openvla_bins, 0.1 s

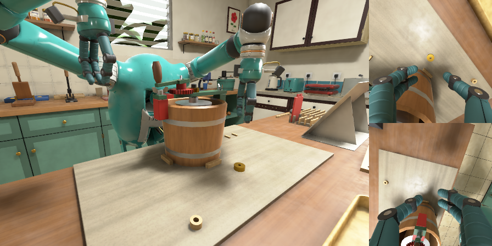R -200 -107 409, -2 96 28, -78 -19 60, 29, tips 0 -24 145, 12 22 146, -12 22 146. L 172 -25 486, -1 96 27, -17 27 -95, 49, tips 0 34 145, 12 -33 146, -12 -33 146. Base. Camera 296, 0 -96 -28

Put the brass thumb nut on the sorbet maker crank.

128 128 128 128 128 128 60 128 128 128 128 128 128 128 128 128 128 147 134 128 128 128 101 128 128 128 128 128 128 128 128 128 128 128 128
